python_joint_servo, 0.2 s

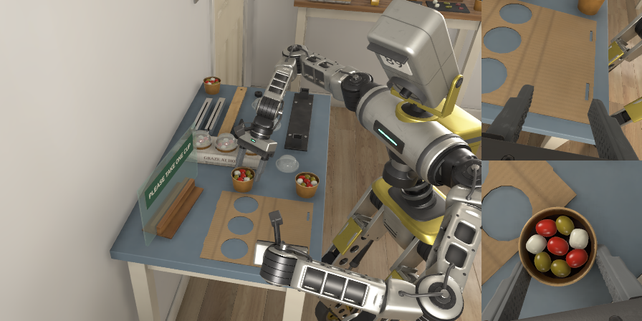R joints 68 83 -79 134 -111 62 28, 374 -268 45, 37 18 -91, 45 -89 0, 67. L joints 69 38 -66 80 -56 91 -81, 437 98 109, -41 -67 -62, -85 53 0, 58. Torso joints 373. Base. Camera 807 725 909, -30 -74 -60, -93 37 2
right.servo_j([1.179, 1.453, -1.372, 2.338, -1.929, 1.086, 0.483])
right.gripper.move(0.067)
left.servo_j([1.211, 0.670, -1.156, 1.388, -0.981, 1.581, -1.418])
left.gripper.move(0.058)
torso.move(0.373)
base.move(0.000, 0.000, 0.000)

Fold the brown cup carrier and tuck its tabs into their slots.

right.gripper.move(0.091)
